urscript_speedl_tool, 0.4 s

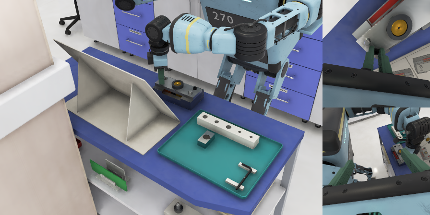R -30 490 1349, 62 46 -64, -71 -3 -71, 110. L -44 773 1113, -1 100 1, 3 1 -100, 11. Base. Camera 839, -4 63 77, 100 6 0

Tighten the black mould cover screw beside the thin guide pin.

speedl(in_tool([0.000, 0.000, 0.000, 0.00, 0.00, 0.00]), a=5) # right
rq_move(0) # right
speedl(in_tool([-0.001, 0.000, 0.001, 0.00, 0.00, 0.33]), a=5) # left
rq_move(194) # left
set_base([0.000, 0.000, 0.000])
